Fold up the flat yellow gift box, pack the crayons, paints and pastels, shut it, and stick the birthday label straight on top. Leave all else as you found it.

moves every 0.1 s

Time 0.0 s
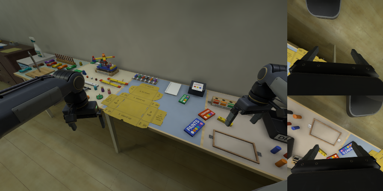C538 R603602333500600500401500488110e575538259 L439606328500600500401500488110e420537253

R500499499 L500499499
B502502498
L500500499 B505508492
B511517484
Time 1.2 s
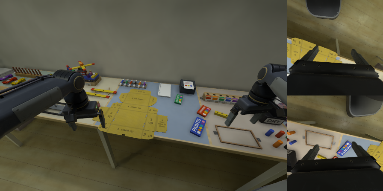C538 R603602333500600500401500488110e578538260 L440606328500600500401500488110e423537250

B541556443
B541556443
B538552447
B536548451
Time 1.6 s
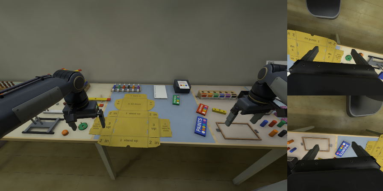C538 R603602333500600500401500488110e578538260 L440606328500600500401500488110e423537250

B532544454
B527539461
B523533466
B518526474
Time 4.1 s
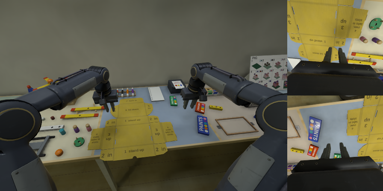C538 R557614371500600509401501488023e574545290 L453617366504599510401505488014e430546286

R461510533503500500500 L511509532504500499500
R460510533503500500500 L512509533503501499500
R460510533503500500500 L512509533503501499500
R460510533503500500500 L511509532503500499500
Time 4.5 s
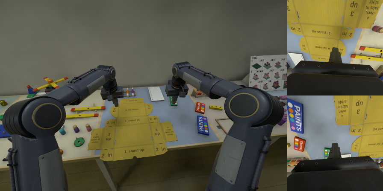C538 R541619385501599513401502489000e565552304 L458621381505599514401507489000e435554297

R461510533503500500500 L510510530503500499500
R462511533503500500500 L509512529503500499500
R464513533 L508514527
R469517532502500500500 L505516524502500500500
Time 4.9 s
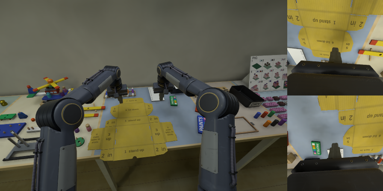C538 R524624400501599516401502489000e553562318 L462626393506598517401508489000e440564307

R479524528502500500500 L502520521
R489528524 L499521516
R496522514 L499517509
R499512504 L500510502
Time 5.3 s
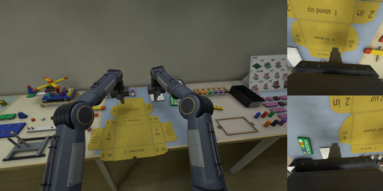C538 R518635410501599517401503489000e545573326 L463635401506598518401508489000e442572313

R500504499 L500504498
hold
hold
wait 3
R500499498
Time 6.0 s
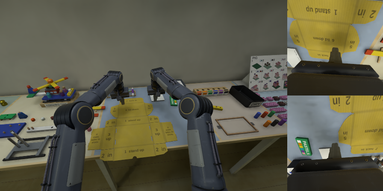C538 R518636410501599517401503489000e545574326 L463636401506598518401508489000e442572313

R500498498 L500499498
hold
hold
L500499499
hold
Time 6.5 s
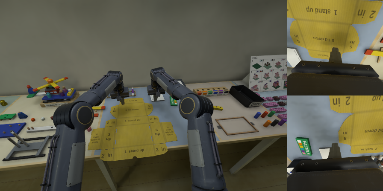C538 R518636410501599517401503489000e545573326 L463636400506598518401508489000e442572313

R501510499 L501508499
R502527499501499500500 L502524500500500499500
R502536499 L501533500
R501529499 L500528500
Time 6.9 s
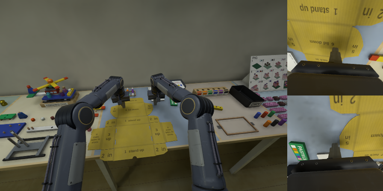C538 R519647410500598518401503488000e547575327 L463646401507598518401509489000e442574314

R500518499e504509505 L500520499
R500512498 L500515498
R500508499 L500510498
R500504499 L500505499
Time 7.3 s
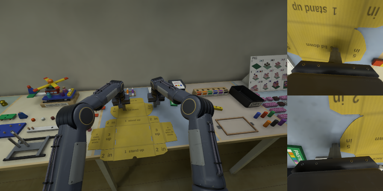C538 R519651410500598518401503488000e548577329 L463650401507598519401509489000e441575316

hold
hold
R495503498 L500509499
R490501498 L500511499
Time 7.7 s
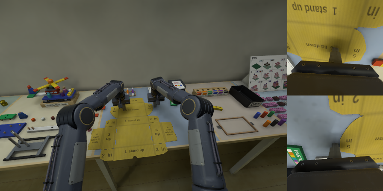C538 R518651411501598518401503488000e548577329 L463650402507598519401509489000e441576316

R487501498 L500512499
R489500498
R493497499
R493493499
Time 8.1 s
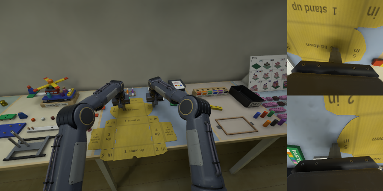C538 R516650410502598518401504488000e545578329 L463650402507598519401509489000e441576316

R493489498
R492486498
R490485498
R488483498
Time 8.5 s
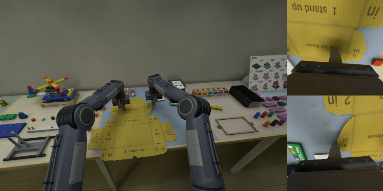C538 R515645410502598518401504488000e545576329 L463650402507598519401509489000e441576316

R486483497
R484485497
R482488497499500503500
R480490497499499504500
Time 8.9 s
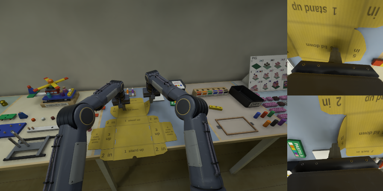C538 R510639410500598518401502488000e542575328 L463650402507598519401509489000e441576316

R481496497499499505500
R482502498500499505500
R481507498500499506500
R478508498499499505500
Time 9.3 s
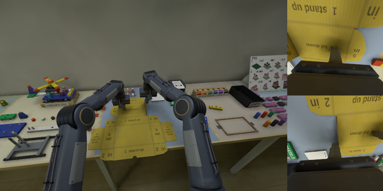C538 R502640409493598517401495487000e541576328 L463650402507598519401509489000e441576316

R479509499499499503500
R480510499
R484514499
R488516499
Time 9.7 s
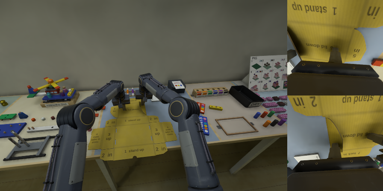C538 R495645409491598516401493486000e537580330 L463650402507598519401509489000e441576316

R493516499501500499500
R496515500501501498500 L500510498
R499513500 L500501498
R500512500 L498492498
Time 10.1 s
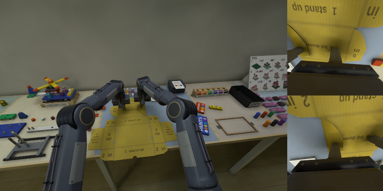C538 R493649408492598517401494487000e535581330 L463650402507598518401509489000e441576316

R501513499 L486488497500499502500
L471489497500499504500
L464493496499499505500
L463494496499499506500
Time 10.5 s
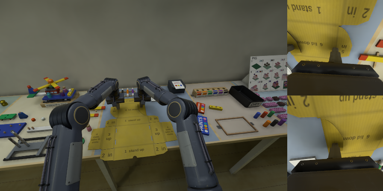C538 R493649409492598518401494487000e535581330 L453647400502598518401504488000e438573314

L464495496500499505500
L466499496500500504500
L468504497500500503500
L474510497
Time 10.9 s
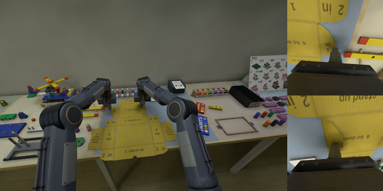C538 R493649409492598518401494487000e535581330 L437647399496598517401498488000e433571312

L485513498
L496513499
L500508500
L500503500
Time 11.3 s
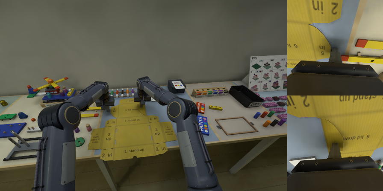C538 R493649409492598518401494487000e535581330 L435651398496598517401498488000e431573313

hold
hold
L505501500
L509501501
L512501501
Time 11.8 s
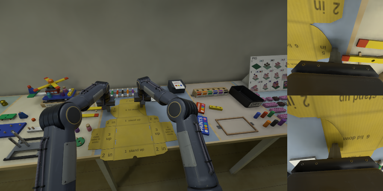C538 R493649409492598518401494487000e535581330 L436651399495598517401497487000e432573313

L511500501
L508497501
L508493501500500499500
R500513499 L508489501
